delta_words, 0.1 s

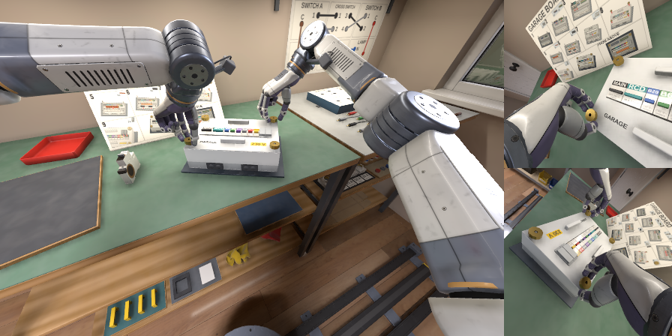R 73 239 528, 0 100 0, -99 0 -17, 27, tips 15 25 125, 24 68 125, 7 68 126, -10 40 66, -22 39 60. L -171 239 395, 0 100 0, 77 0 -64, 27, tips 15 -26 124, 24 -68 125, 6 -68 125, -10 -40 66, -21 -39 60. Base. Head -2 41. Camera 338, 0 66 75, 100 0 0

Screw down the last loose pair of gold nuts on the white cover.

R right 0 tipaway 0 close 9t500506500i500496500m500495500r500500500l500500500 L right 0 cw 1 close 6t500496500i500504500m500504500r500501499l500500500 B500500500
